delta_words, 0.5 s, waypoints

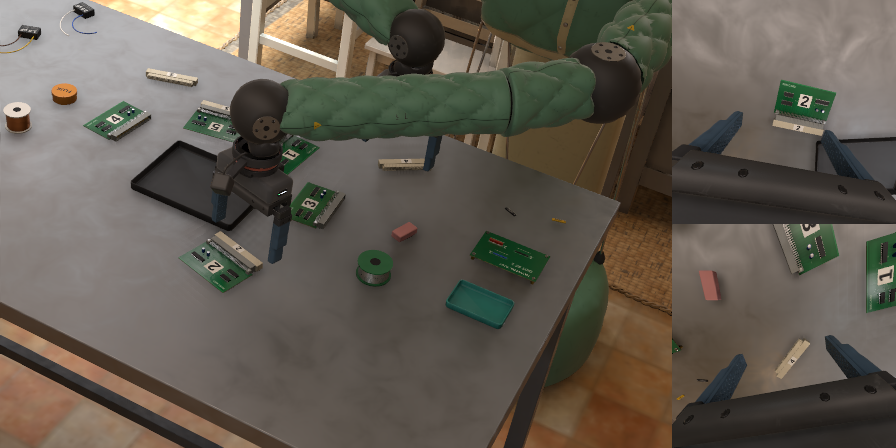R 209 1083 1480, 0 100 0, -82 0 57, 110. L -24 1080 1236, -5 100 -6, -72 1 69, 110. Camera 1153, 6 65 76, 100 -10 0

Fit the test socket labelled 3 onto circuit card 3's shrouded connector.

R left 71 down 1 near 49 cw 44 L right 5 down 1 away 1 tipaway 1
